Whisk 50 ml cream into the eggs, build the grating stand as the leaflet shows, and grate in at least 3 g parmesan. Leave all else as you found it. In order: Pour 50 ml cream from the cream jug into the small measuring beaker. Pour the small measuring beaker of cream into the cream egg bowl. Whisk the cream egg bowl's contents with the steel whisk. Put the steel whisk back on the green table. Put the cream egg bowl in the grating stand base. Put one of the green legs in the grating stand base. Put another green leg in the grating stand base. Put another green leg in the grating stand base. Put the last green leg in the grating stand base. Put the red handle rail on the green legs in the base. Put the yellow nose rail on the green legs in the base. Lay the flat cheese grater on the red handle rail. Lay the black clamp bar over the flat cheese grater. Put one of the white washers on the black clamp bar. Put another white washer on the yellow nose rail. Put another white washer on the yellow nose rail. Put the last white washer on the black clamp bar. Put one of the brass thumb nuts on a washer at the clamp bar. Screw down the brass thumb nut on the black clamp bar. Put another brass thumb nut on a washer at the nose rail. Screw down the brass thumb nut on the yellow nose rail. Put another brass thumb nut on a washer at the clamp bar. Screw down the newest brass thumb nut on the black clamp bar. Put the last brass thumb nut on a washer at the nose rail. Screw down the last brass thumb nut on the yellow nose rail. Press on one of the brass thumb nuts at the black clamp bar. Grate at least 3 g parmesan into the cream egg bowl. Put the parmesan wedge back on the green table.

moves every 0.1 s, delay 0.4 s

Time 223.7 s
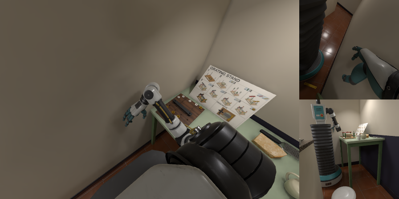C549 R484645328502600496411499454086t515514624i526635606m504596625r483637604l463618591e547630288 E464549

R512545470500505499500r500503497
R511536478498512498500r500503497
R509527485496518498500
R508522489495521498500
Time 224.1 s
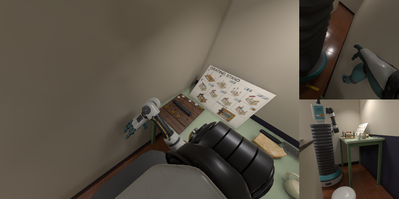C549 R486663318502600496411500454090t515514624i527642598m504596625r483641601l462623585e546634273 E464549

R508521491494522497500
R508520493494522497500
R508519493494521497500
R508518494495521498500
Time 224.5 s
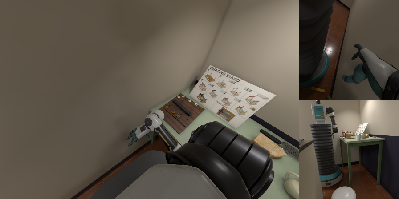C549 R491677310504600491404501472091t515514624i527643597m504596625r483645598l462623585e552634257 E464549

R508517495495521498500
R508517496495521497500
R508517497495521497500
R508517497495521497500
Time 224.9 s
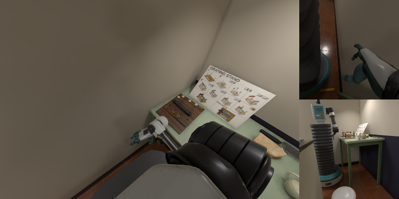C549 R494684307504599483400503496090t515514624i527643597m504596625r483645598l462623585e556633252 E464549

R507512498496516498500
R503506499498509499500
hold
hold
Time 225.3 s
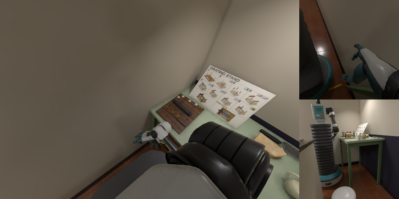C549 R497691305501597475404507526090t515514624i527643597m504596625r483645598l462623585e561630246 E464549

hold
B500500502
B500499512
B501498529
